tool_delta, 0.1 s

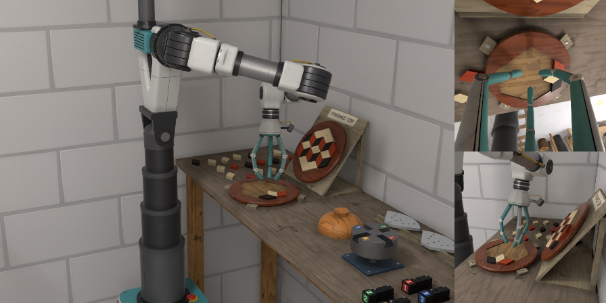R 146 738 2031, -2 98 -22, -13 -22 -97, 44, tips 0 -28 200, 24 14 199, -24 14 200. Base. Camera 1596, 0 30 95, 100 0 0

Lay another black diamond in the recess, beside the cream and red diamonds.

R477435485507500501499t500500500i500500500m500500500 B500500500
